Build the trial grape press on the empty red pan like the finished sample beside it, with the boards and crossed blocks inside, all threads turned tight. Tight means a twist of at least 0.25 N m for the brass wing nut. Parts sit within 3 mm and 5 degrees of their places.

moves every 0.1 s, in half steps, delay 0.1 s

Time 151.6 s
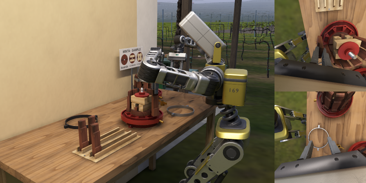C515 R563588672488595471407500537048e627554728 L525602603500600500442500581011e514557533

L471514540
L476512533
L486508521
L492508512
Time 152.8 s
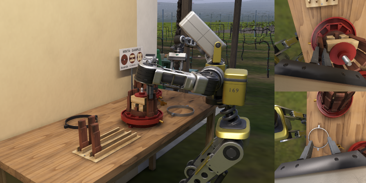C515 R563588672488595471407500537048e627554728 L519611613500600500442500581011e511561542

hold
L500502500500500500500
L500498500
L500494500
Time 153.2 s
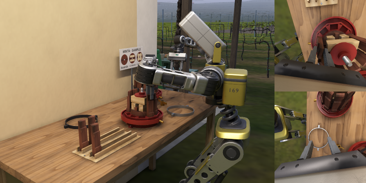C515 R563588672488595471407500537048e627554728 L519612613500600500442500582023e511561541

L500476500
L498454498500498500500
L493442493500486500500
L483444485502470498500
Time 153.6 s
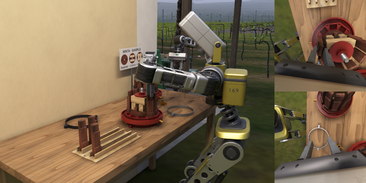C515 R563588672488595471407500537048e627554728 L519606613500600500442500581023e512559541

L465464468504450497500
L450488453504430497500e514494448
L440502444504418497500
L436506443506414497500
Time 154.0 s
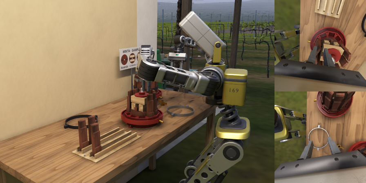C515 R563588672488595471407500537048e627554728 L512599606501600502416500555023e514556534

L436508441506412499500
L434508442504412499507
L434506442504412501500
L434506442505412503500e519504462
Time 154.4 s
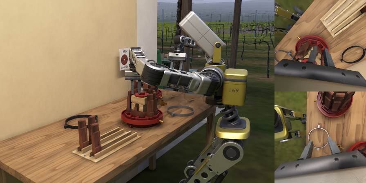C515 R563588672488595471407500537048e627554728 L497600593500600506400500491030e518559522

L433506440505412503500e520500466
L433506440505412503500
L433508440503412504500
L433508440503412504500
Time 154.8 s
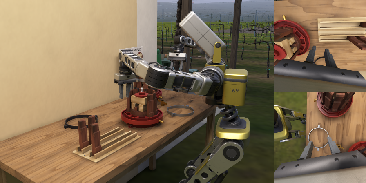C515 R563588672488595471407500537048e627554728 L483601580493599508428500431030e522560515

L433506440503412506500
L435506437501412506500
L435506437499414506500
L435506437499414506500
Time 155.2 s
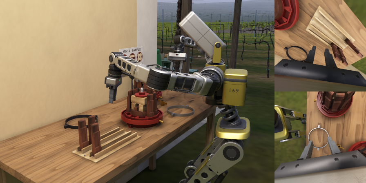C515 R563588672488595471407500537048e627554728 L468603566486599502487500401030e523561513

L437506437499414506500e489492518
L439508438497414505500
L445508446497422505500
L452514454497434505500
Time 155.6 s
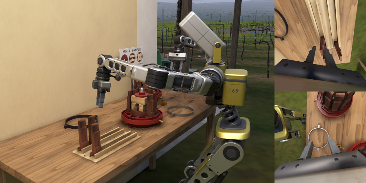C515 R563588672488595471407500537048e627554728 L454604553485598491550500413030e521561516

L467522468498452502500
L480528479498470502500
L490520490498486502500
hold
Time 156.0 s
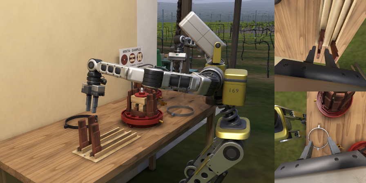C515 R563588672488595471407500537048e627554728 L446609545488598484579500439030e518562522

L500500500500500500500
L500498502
L500498502500500500500
hold
L500500500
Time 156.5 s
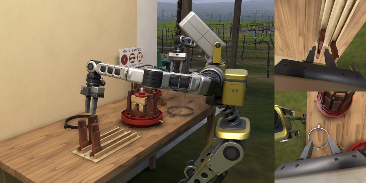C515 R563588672488595471407500537048e627554728 L446610545488598483580500440030e517562522

hold
L500502500
L502508502
L505514503
L505522503
L503528504
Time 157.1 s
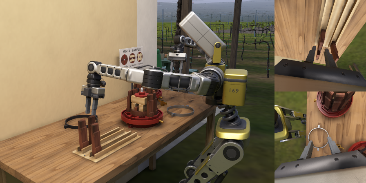C515 R563588672488595471407500537048e627554728 L446611545488598483580500440030e517563522

L502532500
L500530500
L500520500
L500510500500500500470
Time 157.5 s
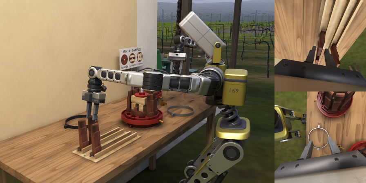C515 R563588672488595471407500537048e627554728 L447618545488598483580500440030e517566521

hold
hold
hold
L500496500
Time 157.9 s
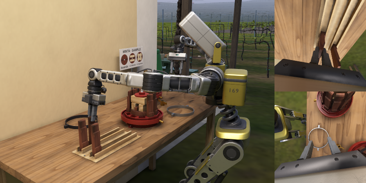C515 R563588672488595471407500537048e627554728 L447619545488598483580500440011e517566521

L500478502
L500456502
L504444509500510500500
L508444523500524500500
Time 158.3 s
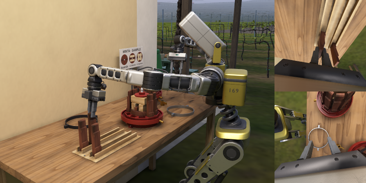C515 R563588672488595471407500537048e627554728 L447613545487598484580500440011e517564521

L518458551500548500500
L529476578500566500500e506484497
L536490591500576500500
L539492596500582500500
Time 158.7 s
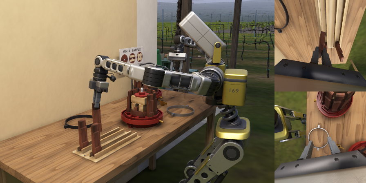C515 R563588672488595471407500537048e627554728 L452605558482598489550500413011e518560521

L542494600500584500500
L542494600500582500500
L542494600500582500500
L542494600500582500500
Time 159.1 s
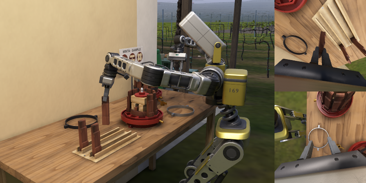C515 R563588672488595471407500537048e627554728 L461604580479598502489500401011e518560523

L541494598500582500500
L543494598500582500500e486492543
L540494590500576500500
L536494581500568500500
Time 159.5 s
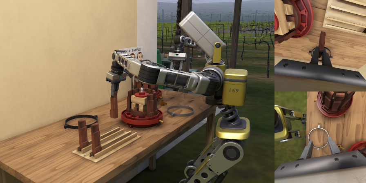C515 R563588672488595471407500537048e627554728 L470602602484598513433499426011e515559531

L531496567500558500500
L527494556500548500500
L521496543500538500500
L514498532502528500500
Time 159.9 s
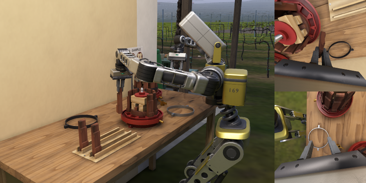C515 R563588672488595471407500537048e627554728 L477601616491598518409499459011e512559541

L507498517502516500500
L503498507500508500500
hold
L500500502
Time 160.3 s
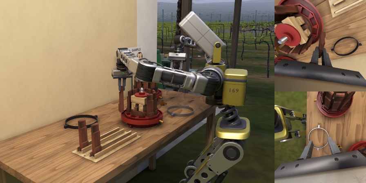C515 R563588672488595471407500537048e627554728 L478601620494598520405500470011e512559544

hold
hold
hold
L522506506
L543514512
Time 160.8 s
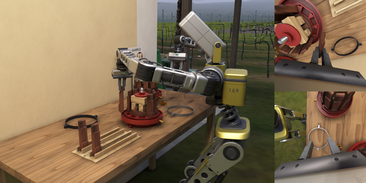C515 R563588672488595471407500537048e627554728 L479601620493598520405500470011e512559544

L547514513
L539512513
L526510509
L513510504
